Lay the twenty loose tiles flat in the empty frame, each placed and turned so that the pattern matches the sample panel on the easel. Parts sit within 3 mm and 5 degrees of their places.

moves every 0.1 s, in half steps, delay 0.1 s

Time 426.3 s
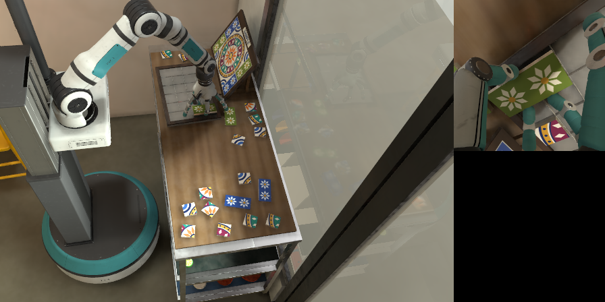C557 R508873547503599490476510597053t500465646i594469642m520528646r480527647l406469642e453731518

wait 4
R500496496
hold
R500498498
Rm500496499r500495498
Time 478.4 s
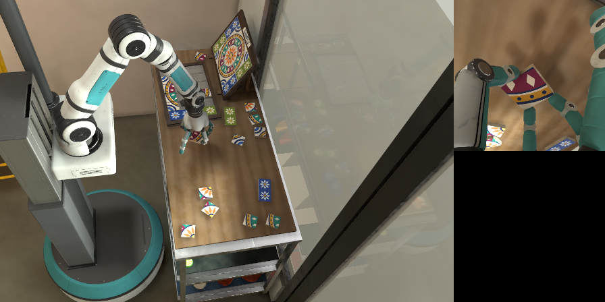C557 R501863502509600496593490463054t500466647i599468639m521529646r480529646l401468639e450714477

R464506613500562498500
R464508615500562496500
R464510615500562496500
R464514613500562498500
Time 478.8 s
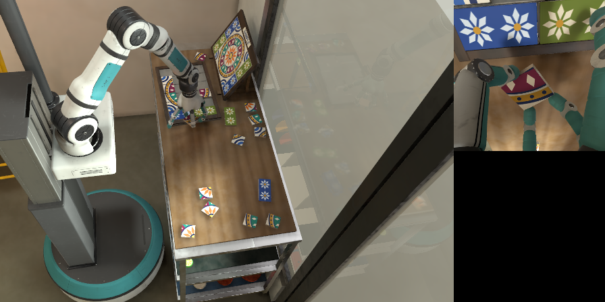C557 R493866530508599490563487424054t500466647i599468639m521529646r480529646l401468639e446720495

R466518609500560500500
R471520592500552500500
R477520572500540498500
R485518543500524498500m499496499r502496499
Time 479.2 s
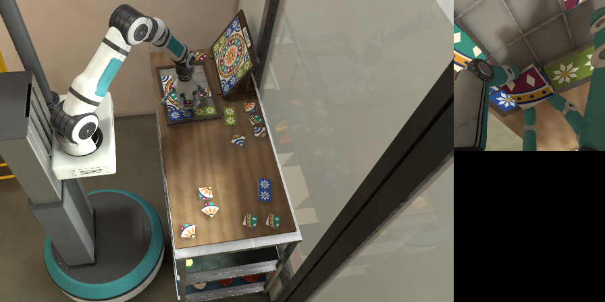C557 R487870550504599486530485406054t500466647i599468639m520529646r480529646l401468639e445729507

R491512521500512500500
R496506504
R498500500
R498498498502500500500
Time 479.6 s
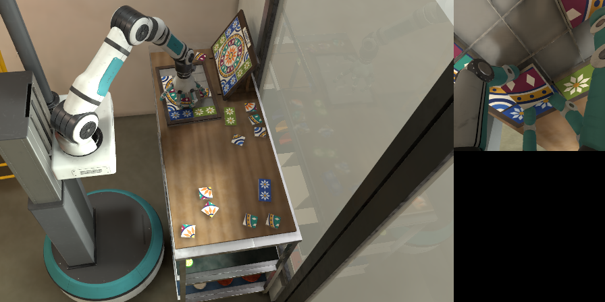C557 R486873553503599485525485404054t500466647i599468639m521529646r480529646l401468639e445732509

hold
R500498498
R500506498
R500514498t500504499m499498500r501498500
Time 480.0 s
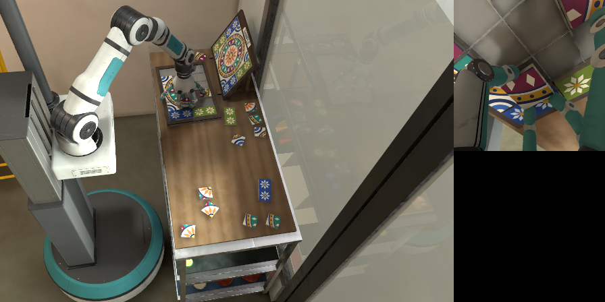C557 R486873553503599486524486404054t500466647i599468639m521529646r480529646l401468639e445732509

R500514498500502500500t500501500m500499500r500499500
R500508500t500499500m500501500r500500499
R498504498r499500500
Rt500499500m501501500r499501500
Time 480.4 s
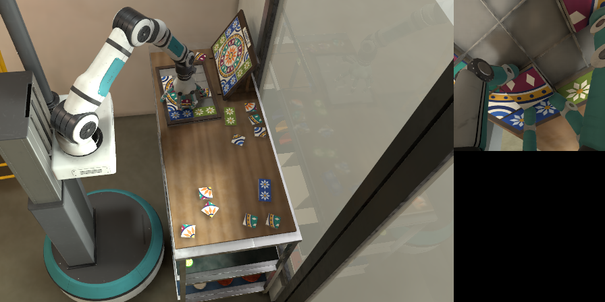C557 R486876553503599486524485404056t500464647i599468639m521530646r480529646l401468639e446734511

R498498498t500499500r499501500
Rt500497500m502503500r498503500
Rt500495500i503499498m502503500r498503500l497499498
Ri507497495m501502500r498502500l492497495
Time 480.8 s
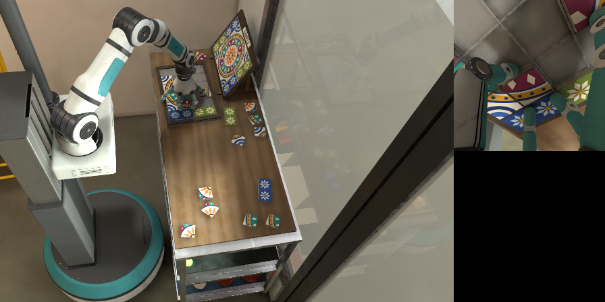C557 R486876553503599486524485404062t500461647i600468639m523532646r478532647l400468639e446734511

Rt500498499i508497495l490497493
Rt500500499i507498495l492497494
Ri506498495l494498495
Ri505498496
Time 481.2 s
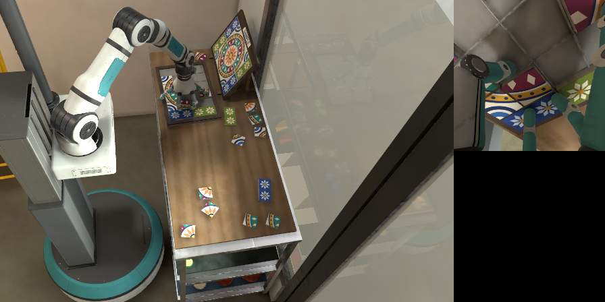C557 R486876553503599486524485404064t500460646i609465633m523532646r477533647l390464631e446734511

R498498496l498499498
hold
R500498496
hold
hold
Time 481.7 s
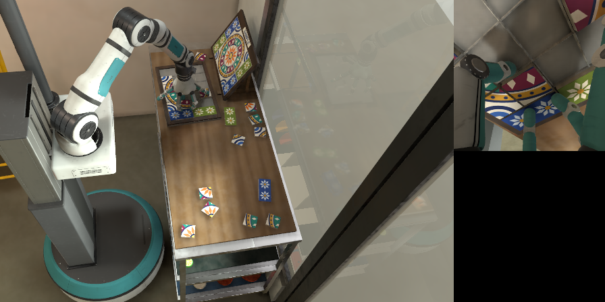C557 R486876553503599486524485404064t500460646i612463630m523532646r477533647l388463630e446734510

hold
R498486498i500500499
R500474494500498500500
R507464479500496500500i501500499
R517464461502492500500
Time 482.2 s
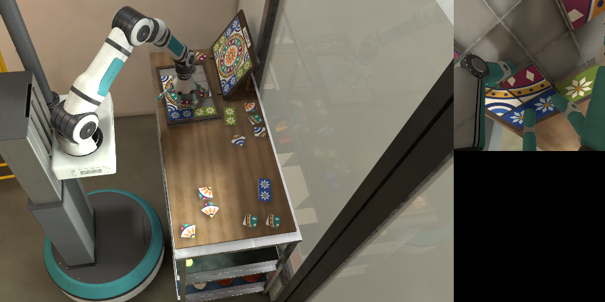C557 R486873552503599486524485404064t500460646i612463630m523532646r477533647l388463629e445731508

R533468431502486500500
R545472408502482500500
R554478392502478502500
R558482381504476502500
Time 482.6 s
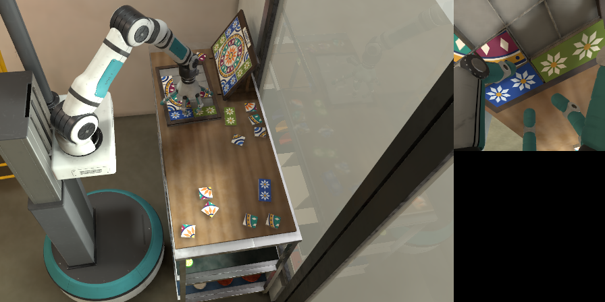C557 R493867540504599488533487407064t500460646i613463629m523532646r477533647l388463629e447725500

R559486377504474502500
R559486377502474500500
R559488377502474500500
R559490377502474502500
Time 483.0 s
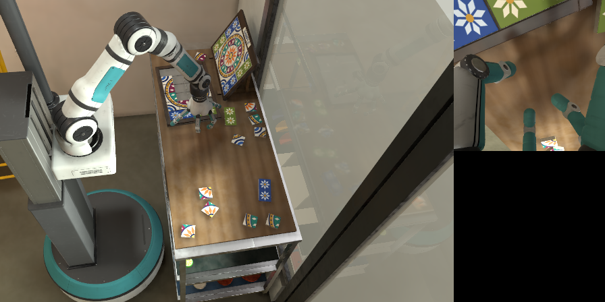C557 R506864515505600491550490414064t500460646i613463629m523532646r477533647l388463629e453719486

R561492377502474502500
R561494377502474502500
R561496377500474500500
R559500377500476500500
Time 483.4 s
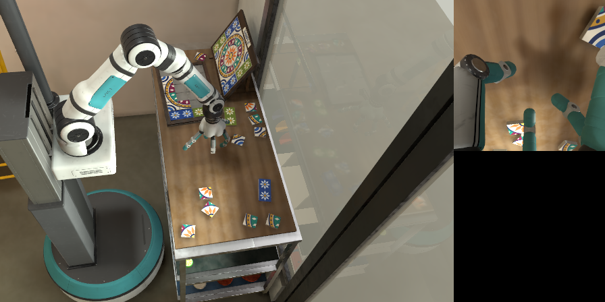C557 R521863486505600495568493427064t500460646i613463629m523532646r477533647l388463629e460719468

R559502377502474502500
R561502377502474502500
R561504377500474502500
R559508377500474502500
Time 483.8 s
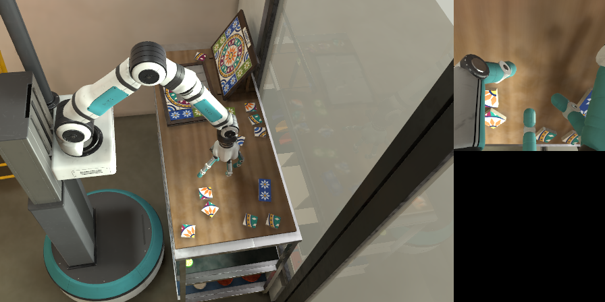C557 R533863463504600498579495439064t500460646i613463629m523532646r477533647l388463629e465722458

R559510377500474502500
R559512377500476502500
R559516379500476502500
R558520385500476502500
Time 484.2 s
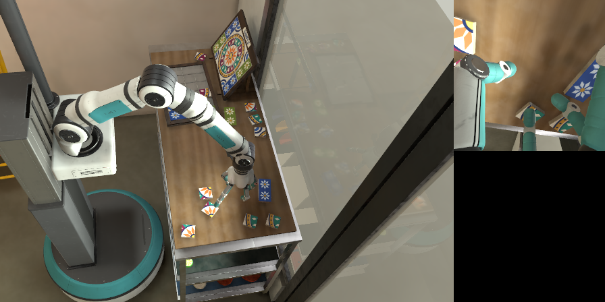C557 R548866434502600499590498456064t500460646i613463629m523532646r477533647l388463629e475734441

R549526402500478502500
R537528425500484502500
R521524454500490500500
R510516477
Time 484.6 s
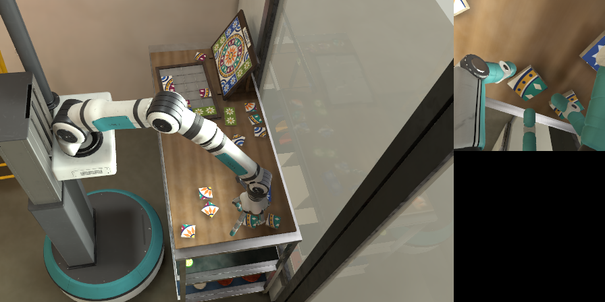C557 R558872415499600501595501470064t500460646i613463629m523532646r477533647l388463629e480746433

R501508492
hold
hold
hold
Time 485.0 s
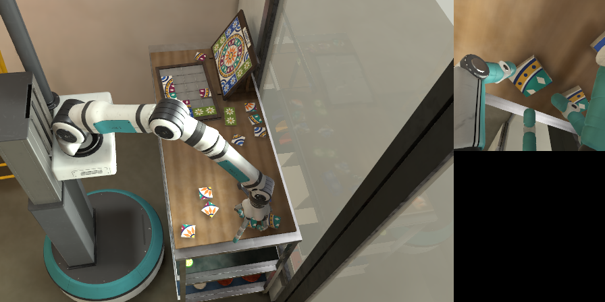C557 R558874413500600500596500471064t500460646i613463629m523532646r477533647l388463629e481748432

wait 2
R498498502
hold
R500498502
hold
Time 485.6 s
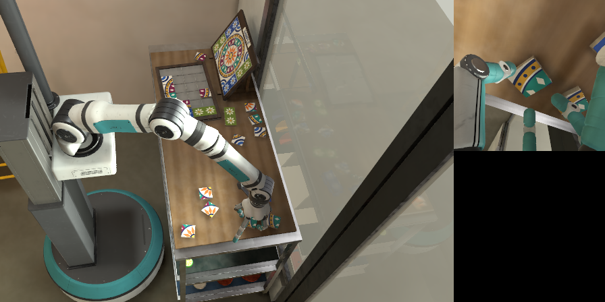C557 R559874413500600500596500471064t500460646i613463629m523532646r477533647l388463629e481748432

hold
hold
R496516502
R496532504t500501500m499499500r501499500
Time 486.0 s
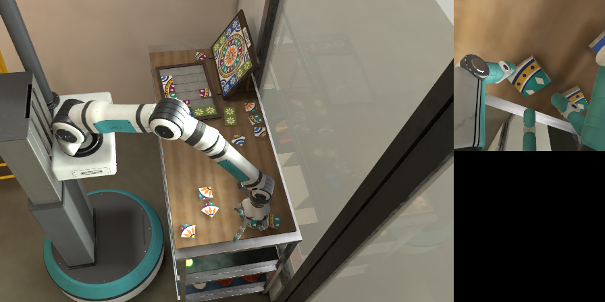C557 R559875414500600500596500471064t500460646i613463629m523532646r477533647l388463629e481748432

R498532504t500505500m498496500r503496500
R500520502
R498510500t500505500m498496500r503496500
Rt500501500m499499500r500499500
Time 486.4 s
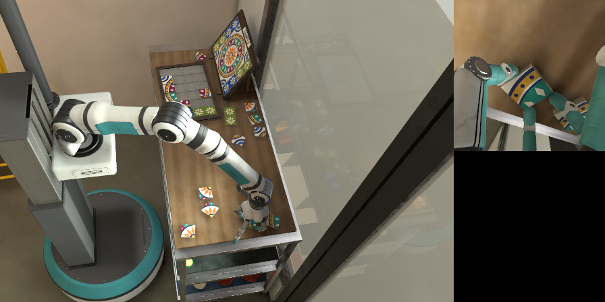C557 R559880414500600500596500471057t500464646i613463629m521530647r479530647l388463629e482752432

Rt500502499i496501504m499498499r501498499l504501503
Ri494502505l506502505
R498494500t500504499i494502505m498497499r502496499l506502505
R498478500i495502504l505502504
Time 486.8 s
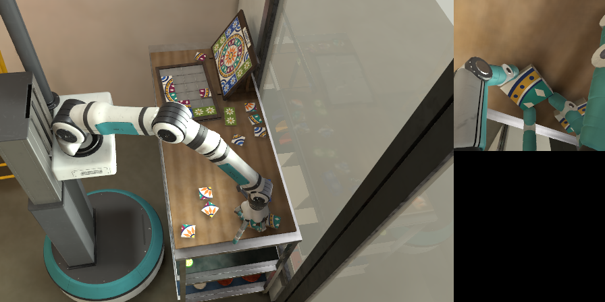C557 R559880414500600500596500471055t500465646i609465633m521529646r480529646l392465633e482752432

R498460504500498500500i494502505l506502504
R491450517500490500500i494502505l506502504
R484450533500478500500
R476458560500462500500i499500501
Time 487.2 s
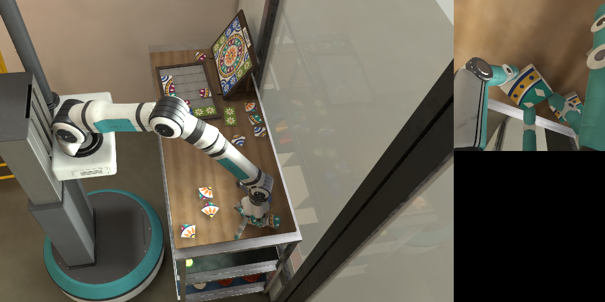C557 R558873416500600500597500476054t500465646i602467638m520528646r480528646l398467638e481747433

R470468582500448502500
R463480597500438502500i502499498l501501501
R459486603500434502500i503499498
R456490608500432502500
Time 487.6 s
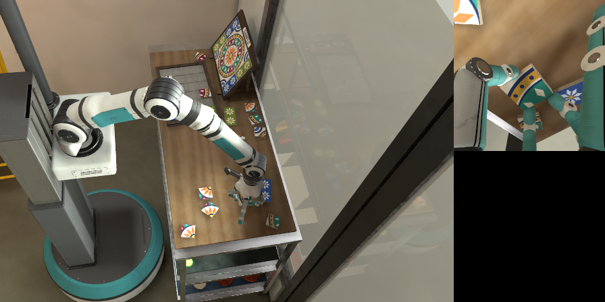C557 R551867434499600500599501515054t500465646i602467638m520528646r480528646l400468639e477737441

R458490607500430502500
R458492607498430504500
R458492607498432502500
R458492607500432502500
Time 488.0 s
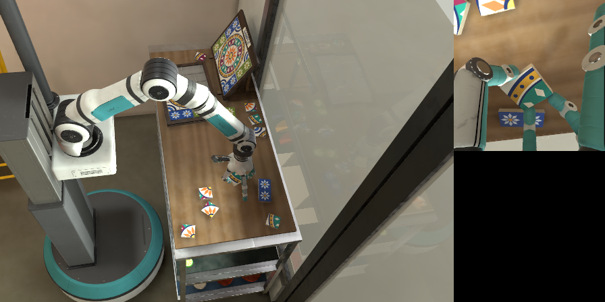C557 R541865460498600498574503567054t500465646i604466637m520528646r480528646l400468639e471729457

R456492608500432502500
R458492607500432502500
R458492607500432502500
R460492605500432502500m500497499
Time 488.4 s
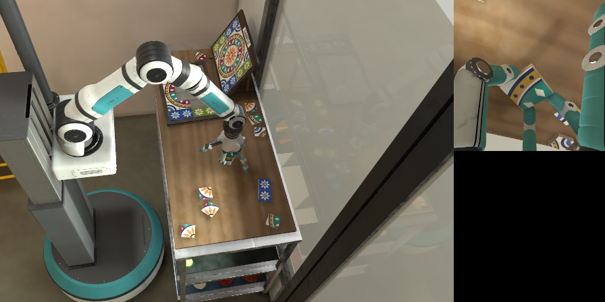C557 R533864481499600496538504592054t500465646i604466637m520528646r480528646l400468639e468726466

R458494605498432500500
R460496607498432500500
R460496607500432500500
R462496607500432500500
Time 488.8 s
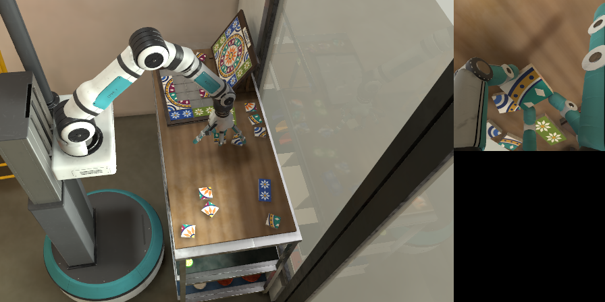C557 R524863504501600494488506599054t500465647i604466637m521528646r480528646l400468639e463725478

R462496607500432500500
R464498609500432500500
R464502609500432500500
R470502606500434498500
